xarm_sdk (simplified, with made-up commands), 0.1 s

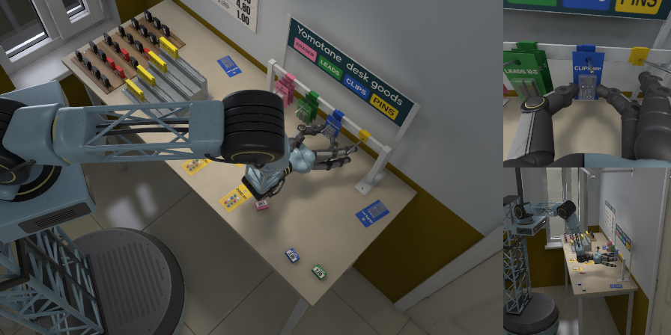R 853 -17 972, 94 32 -10, 33 -95 0, 28, tips 0 -27 175, 30 98 176, 0 25 177, -30 95 176. Base. Camera 303 -620 2087, 23 45 -86, 92 -39 4
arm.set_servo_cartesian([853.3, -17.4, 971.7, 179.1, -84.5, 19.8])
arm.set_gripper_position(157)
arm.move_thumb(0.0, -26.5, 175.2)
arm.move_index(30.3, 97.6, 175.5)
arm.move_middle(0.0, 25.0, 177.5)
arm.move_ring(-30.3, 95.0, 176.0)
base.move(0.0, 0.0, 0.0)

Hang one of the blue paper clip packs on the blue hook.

arm.set_servo_cartesian([860.1, -15.0, 970.5, 178.9, -84.3, 20.0])
arm.set_gripper_position(74)
arm.move_thumb(0.0, -20.2, 172.7)
arm.move_index(30.3, 98.2, 175.4)
arm.move_middle(0.0, 13.8, 174.3)
arm.move_ring(-30.3, 94.9, 176.0)
base.move(-0.1, 0.0, 0.0)
